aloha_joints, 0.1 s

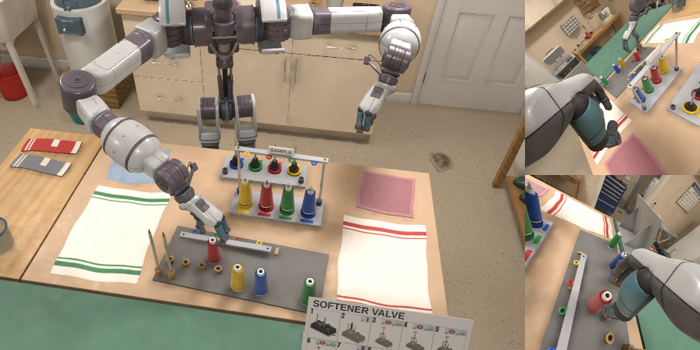R joints 100 41 -103 88 92 -39 -3, 779 -102 141, 0 1 -100, 65 76 1, 52, tips 21 22 153, 34 94 154, 9 94 155. L joints 99 92 -78 116 105 -63 -17, 524 454 335, 0 0 -100, -77 64 0, 15, tips 24 -33 134, 26 -82 136, 8 -55 93. Torso joints 551. Base. Camera 1786 -71 1372, -71 9 -69, 12 99 1
[1.721, 1.609, -1.366, 2.027, 1.826, -1.098, -0.302, 0.12, 0.024, -0.033, 0.134, 0.026, -0.082, 0.136, 0.008, -0.055, 0.093, 1.739, 0.712, -1.794, 1.536, 1.606, -0.679, -0.057, 0.44, 0.021, 0.022, 0.153, 0.034, 0.094, 0.154, 0.009, 0.094, 0.155, 0.551, 0.000, 0.000, 0.000]

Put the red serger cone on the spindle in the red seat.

[1.726, 1.610, -1.362, 2.028, 1.827, -1.101, -0.302, 0.12, 0.024, -0.033, 0.133, 0.025, -0.082, 0.135, 0.008, -0.055, 0.093, 1.714, 0.703, -1.811, 1.524, 1.585, -0.641, -0.057, 0.44, 0.021, 0.022, 0.153, 0.034, 0.093, 0.154, 0.009, 0.094, 0.154, 0.549, 0.000, 0.000, 0.000]
